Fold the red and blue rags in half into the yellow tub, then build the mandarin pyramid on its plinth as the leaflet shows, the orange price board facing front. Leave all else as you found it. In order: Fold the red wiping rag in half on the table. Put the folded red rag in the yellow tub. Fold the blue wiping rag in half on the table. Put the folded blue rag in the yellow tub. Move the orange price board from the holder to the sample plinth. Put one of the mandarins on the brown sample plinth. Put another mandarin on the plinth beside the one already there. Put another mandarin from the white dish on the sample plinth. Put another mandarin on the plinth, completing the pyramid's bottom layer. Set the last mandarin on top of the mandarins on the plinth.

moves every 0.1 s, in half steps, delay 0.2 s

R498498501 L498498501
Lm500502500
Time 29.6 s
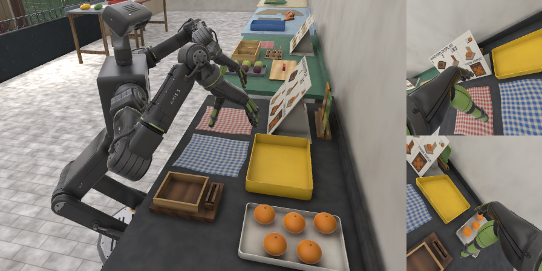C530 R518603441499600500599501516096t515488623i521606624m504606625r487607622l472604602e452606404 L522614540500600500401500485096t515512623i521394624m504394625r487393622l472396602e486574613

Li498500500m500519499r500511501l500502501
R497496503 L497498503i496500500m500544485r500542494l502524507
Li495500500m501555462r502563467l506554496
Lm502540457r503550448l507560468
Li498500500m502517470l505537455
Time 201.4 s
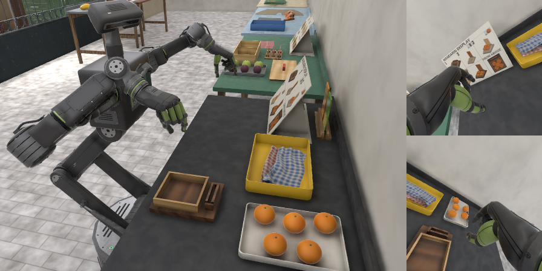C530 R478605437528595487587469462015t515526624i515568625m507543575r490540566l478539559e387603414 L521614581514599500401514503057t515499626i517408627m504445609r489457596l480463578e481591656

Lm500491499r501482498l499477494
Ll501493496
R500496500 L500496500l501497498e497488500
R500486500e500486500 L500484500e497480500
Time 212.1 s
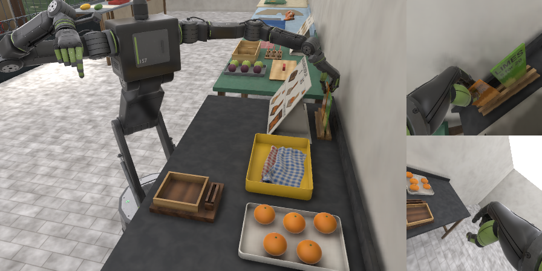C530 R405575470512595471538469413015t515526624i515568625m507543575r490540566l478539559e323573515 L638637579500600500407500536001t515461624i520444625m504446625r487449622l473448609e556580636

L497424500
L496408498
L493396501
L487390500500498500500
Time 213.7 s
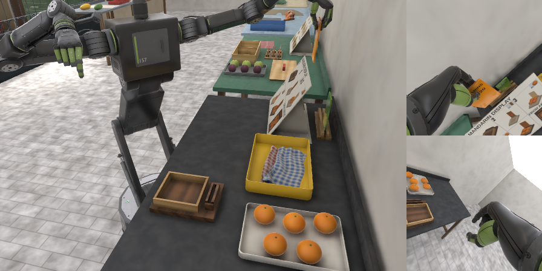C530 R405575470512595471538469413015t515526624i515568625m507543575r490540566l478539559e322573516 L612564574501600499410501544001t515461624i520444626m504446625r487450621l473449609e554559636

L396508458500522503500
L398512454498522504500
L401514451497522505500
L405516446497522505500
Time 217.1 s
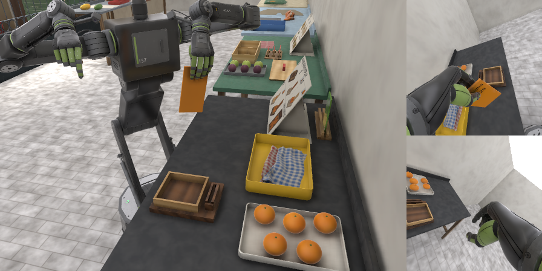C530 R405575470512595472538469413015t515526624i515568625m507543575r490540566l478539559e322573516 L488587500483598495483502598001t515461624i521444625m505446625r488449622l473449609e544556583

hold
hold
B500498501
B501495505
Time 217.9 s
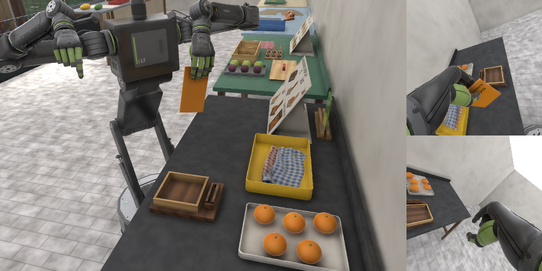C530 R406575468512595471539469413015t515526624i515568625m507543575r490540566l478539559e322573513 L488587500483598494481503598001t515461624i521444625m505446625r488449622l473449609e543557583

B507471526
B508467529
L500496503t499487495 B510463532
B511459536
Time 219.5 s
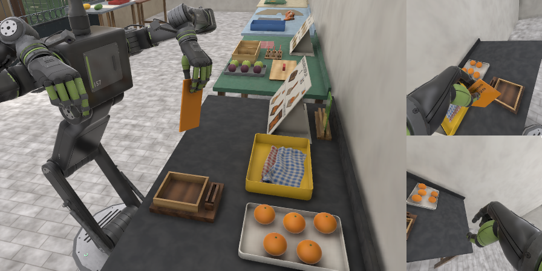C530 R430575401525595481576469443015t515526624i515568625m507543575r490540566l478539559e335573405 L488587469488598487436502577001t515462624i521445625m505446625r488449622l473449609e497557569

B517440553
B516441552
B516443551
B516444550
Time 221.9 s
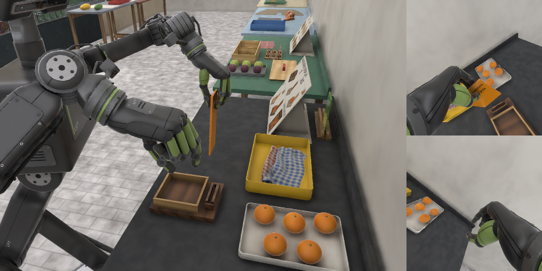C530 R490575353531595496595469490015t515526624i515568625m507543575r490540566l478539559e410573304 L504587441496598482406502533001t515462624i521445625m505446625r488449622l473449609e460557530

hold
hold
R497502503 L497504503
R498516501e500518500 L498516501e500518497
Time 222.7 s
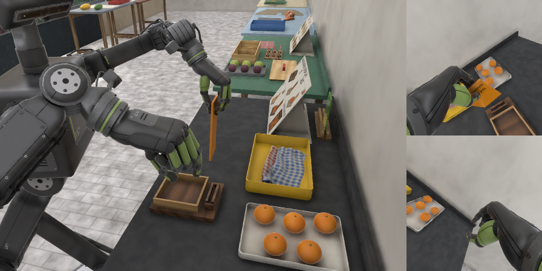C530 R490581353531595496595469490015t515526624i515568625m507543575r490540566l478539559e409577304 L505592440496598483406502533001t515462624i521445625m505446625r488449622l473449609e460561530

R498542501e497542500 L500542503e500542500
R498536501e500540500 L500536503e502540499
R497538503e500540500 L498538501e502540499
R497536503e500540500 L497536503e502538499
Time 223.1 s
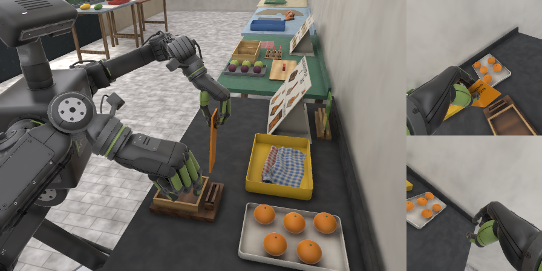C530 R490592353531595496595469490015t515526624i515568625m507543575r490540566l478539559e408587303 L504603440496598482406502533001t515462624i521445625m505446625r488449622l473449609e460571530

R498534501e500540500 L497534503e500538500
R498534501e503538500 L497534503e500538500
R497534503e503538500 L498534501e500538497
R497528503e506538501 L498528501e500534497
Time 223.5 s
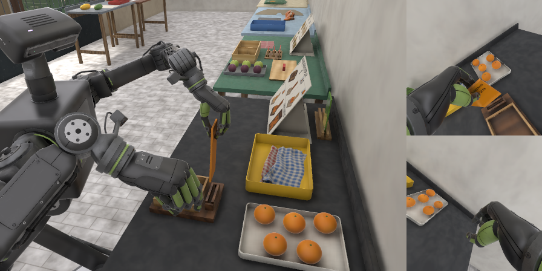C530 R490600353531595496595469490015t515526624i515568625m507543575r490540566l478539559e409595303 L504612440496598482406502533001t515462624i521445625m505446625r488449622l473449609e460580530

R497516503e506526501 L498514501e500522497
hold
R500496503
hold
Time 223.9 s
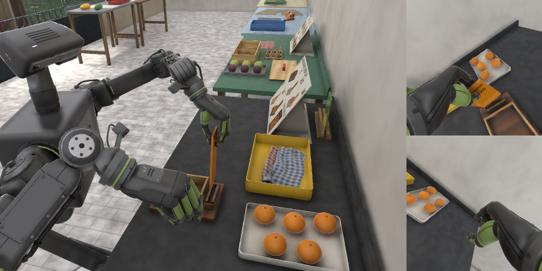C530 R490606353531595496595469490015t515526624i515568625m507543575r490540566l478539559e410603304 L504617440496598482406502533001t515462624i521445625m505446625r488449622l473449609e460587530

hold
R497500503
L495508504
L494524505500502500500
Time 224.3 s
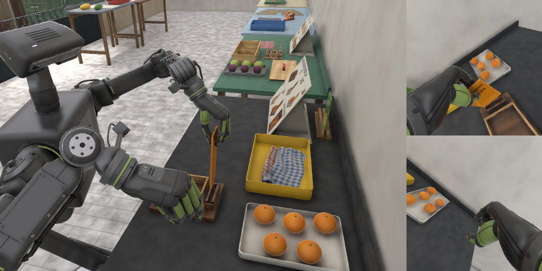C530 R490605353531595496595469490015t515526624i515568625m507543575r490540566l478539559e410603304 L504617440496598482406502533001t515462624i521445625m505446625r488449622l473449609e460587530

L492532506
L495530507500502500500
L495520504
L495510504
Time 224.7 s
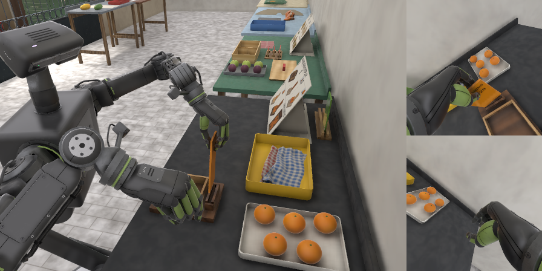C530 R490605353531595496595469490015t515526624i515568625m507543575r490540566l478539559e410603304 L504622441496598483406502534001t515462624i521445625m505446625r488449622l473449609e460589531

hold
hold
hold
L500502500502506499500
L502506499500510497500
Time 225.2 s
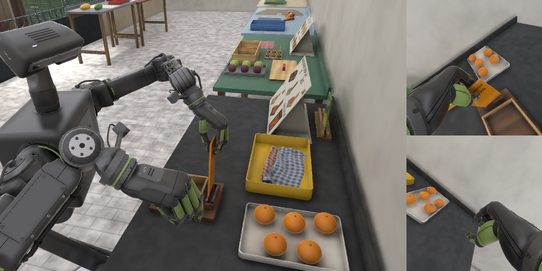C530 R490605353531595496595469490015t515526624i515568625m507543575r490540566l478539559e410603304 L503625441496598483406502535001t515462624i521445625m505446625r488449622l473449609e460591532

L499510498499508498500
L498514501499504498500
L498516501t500487496m499501500
L498514501
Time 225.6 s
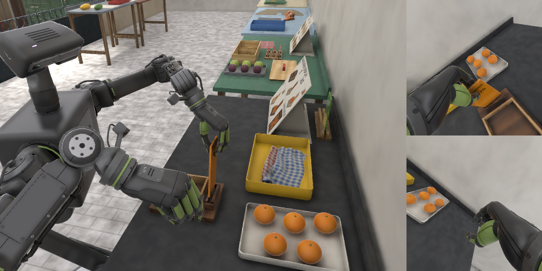C530 R490606353531595496595469490015t515526624i515568625m507543575r490540566l478539559e410603304 L504626441496598483408503539001t515462624i521445625m505446625r488449622l473449609e460592532

L497508503
hold
hold
hold
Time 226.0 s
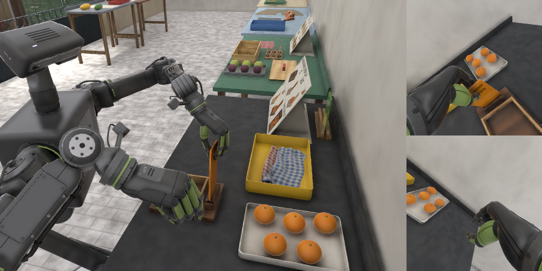C530 R490606353531595496595469490015t515526624i515568625m507543575r490540566l478539559e410603304 L504629441496598483408504540002t515462624i521445625m503446625r488449622l473449609e460594532

L500502510
L501508514502502499500
L500510503506502498500
L496506488512500496500
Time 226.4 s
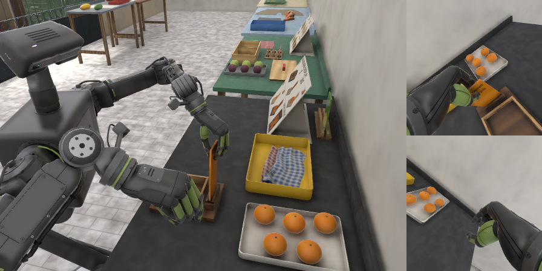C530 R490606353531595496595469490015t515526624i515568625m507543575r490540566l478539559e410603304 L504630442496599483408504540002t515462624i521445625m503446625r488449622l473449609e460595533

L494504479516500495500
L492506478516500495500
L492510481515500496500
L493512488512500496500e510484471
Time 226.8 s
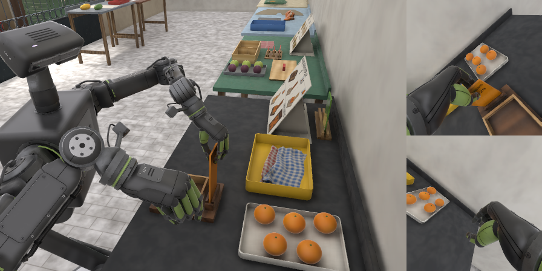C530 R490606353531595496595469490015t515526624i515568625m507543575r490540566l478539559e410603304 L504632439499600493409502541002t515462624i521445625m503446625r488449622l473449609e462593529

L495516494
L495518497502500499500
L496512498
hold
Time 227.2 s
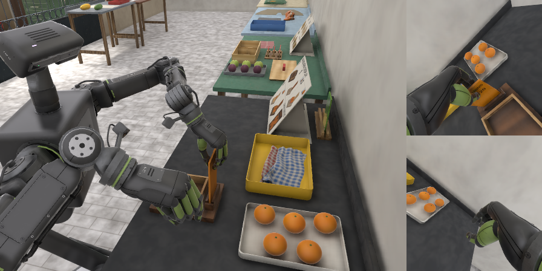C530 R490606353531595496595469490015t515526624i515568625m507543575r490540566l478539559e410603304 L503636437501600500409501541002t515462624i521445625m503446625r488449622l473449609e464591524

hold
Lt499490496i500507497
L498500501t500497499i500502499r500501500
Lt500501500i500499500m500499500r500499500l500499500
L497498503t500503500i500497500m500496500r500496500l500496500
L497496503t500505500i500495500m500494500r500495500l500494500
L500492503t500516500i500483500m500486500r500480501l500480500
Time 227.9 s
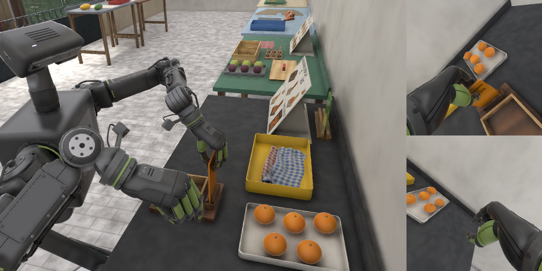C530 R490606353531595496595469490015t515526624i515568625m507543575r490540566l478539559e410603304 L503636436502600500409501541003t515463625i521444625m503446625r488449622l473449609e465592523

L500472503t500517500i500483500m500485500r500484500l500481500
L497450503m500486500l500486500
L497424503t500505500i500496500r500492499l500491499
L496408511500498497500
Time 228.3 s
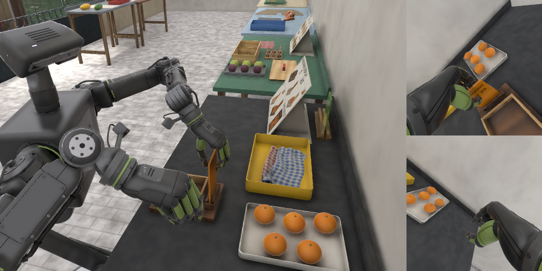C530 R490606353531595496595469490015t515526624i515568625m507543575r490540566l478539559e410603304 L503634436501600500409501541031t515476625i521429625m503433625r488433622l472431610e464591523

L487420544499492496500m501499500e473458530
L479444579499486493500l500499500
L473468600498482491500
L471482604498480491500
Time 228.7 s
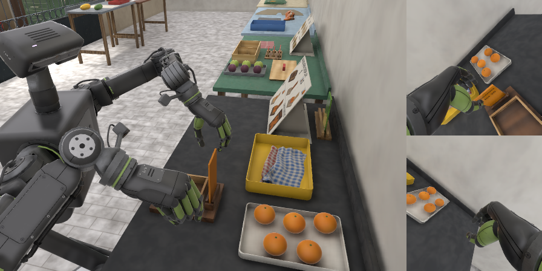C530 R490606352531595496595469490015t515526624i515568625m507543575r490540566l478539559e410603304 L502617440503600500408503538042t515482625i521425625m504425625r488425621l472422609e461582525

L472488605500478490500
L471488604501480492500e435506573
L469488605499480493500e427508572
L470488606499478493500
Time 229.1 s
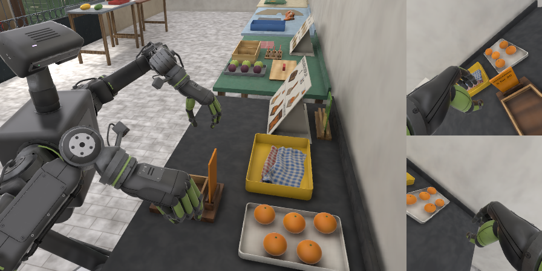C530 R490605353531595496595469490015t515526624i515568625m507543575r490540566l478539559e410603304 L496612463511599500403511524042t515482625i521425625m504425625r488425621l472422609e449582543

L470488606500480490500
L472490605500480490500
L472488605501480492500
L471488604499480493500
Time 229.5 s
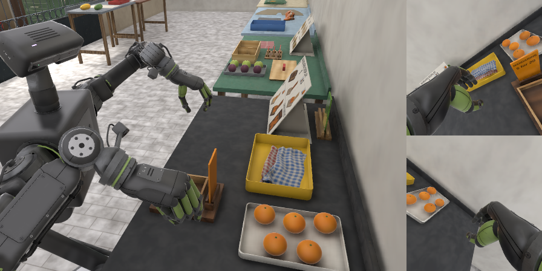C530 R490605353531595496595469490015t515526624i515568625m507543575r490540566l478539559e409603304 L490610486518598501402518509042t515482625i521425625m504425625r488425621l472422609e432586558

L471488604499478493500
L472490602501478492500
L474490601500480490500
L476490594499482493500
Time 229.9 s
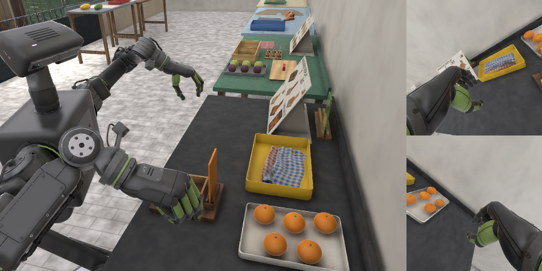C530 R490605353531595496595469490015t515526624i515568625m507543575r490540566l478539559e409603304 L484607509524597503403524493042t515482625i521425625m504425625r488425621l472422609e412594568

L481492572501486494500
L488494548499490496500
L496496524
L499498506
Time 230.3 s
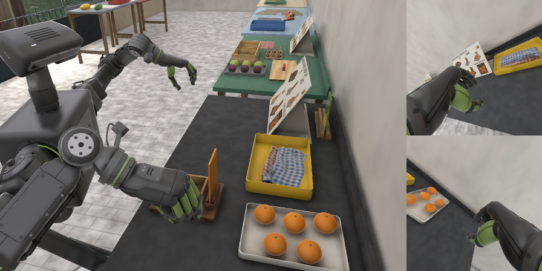C530 R489605353531595496594469490015t515526624i515568625m507543575r490540566l478539559e409603304 L478605529530595507407530480042t515482625i521425625m504425625r488425621l472422609e395602571

hold
hold
hold
hold
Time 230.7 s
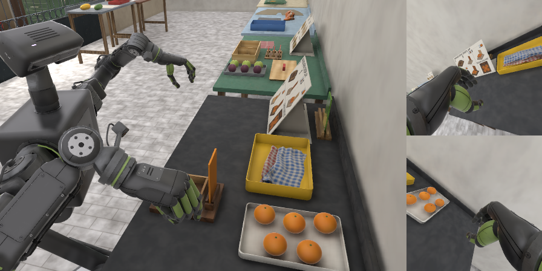C530 R489605353531595496595469490015t515526624i515568625m507543575r490540566l478539559e409603304 L478605532530595507408531478042t515482625i521425625m504425625r488425621l472422609e392603571

L503500500
L504500499
hold
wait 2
Rt500499500i500501500
